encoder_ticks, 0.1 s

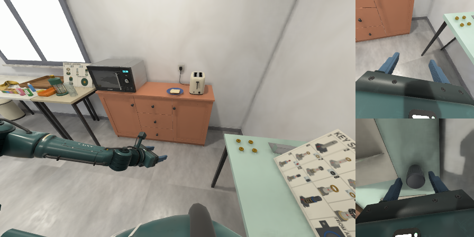R joints 78 88 -129 52 125 -52 131, 209 -736 835, -3 -1 -100, 1 -100 1, 70. L joints 84 57 -124 122 2 -37 -91, 461 163 914, 67 -37 -64, -48 -88 1, 78. Torso joints 462. Base. Camera 115 13 1404, 79 12 -60, 15 -99 0
2933,3055,576,2641,3476,1452,3537,70,3002,2697,640,3436,2068,1627,1010,78,462,0,0,2048

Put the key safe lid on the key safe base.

2916,3043,568,2631,3504,1466,3526,70,3002,2697,640,3436,2068,1627,1011,78,462,0,0,2048
